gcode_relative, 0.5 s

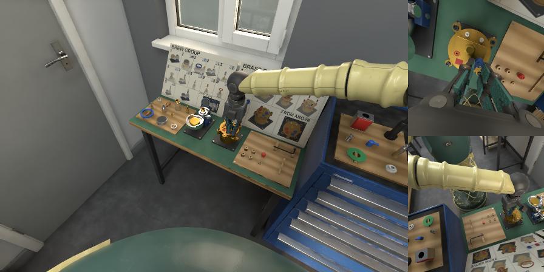R 716 206 853, 0 -1 -100, 1 -100 1, 17. Camera 120 37 1472, 60 31 -74, 46 -89 0

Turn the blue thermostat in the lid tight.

G91 G1 X1.4 Y-7.8 Z-0.1 A0.5 B0.0 C21.4 S31.7
